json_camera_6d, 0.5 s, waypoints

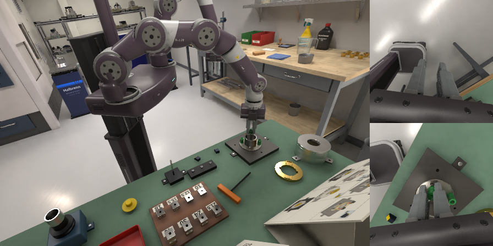R 298 31 818, 12 83 54, 95 6 -31, 14. L 183 -304 1092, 11 83 54, 89 16 -43, 24. Base. Camera 1420, -12 -83 -54
{"right": {"position": [0.298, 0.031, 0.818], "rotation": [0.296, -0.552, 0.780, 0.947, 0.064, -0.314], "gripper": 0.014}, "left": {"position": [0.183, -0.304, 1.092], "rotation": [0.446, -0.530, 0.722, 0.888, 0.161, -0.431], "gripper": 0.024}, "base": [0.000, 0.000, 0.000]}

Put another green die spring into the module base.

{"right": {"position": [0.300, 0.048, 0.829], "rotation": [0.296, -0.552, 0.780, 0.947, 0.062, -0.315], "gripper": 0.008}, "left": {"position": [0.183, -0.304, 1.092], "rotation": [0.446, -0.531, 0.721, 0.888, 0.161, -0.431], "gripper": 0.024}, "base": [0.000, 0.000, 0.000]}
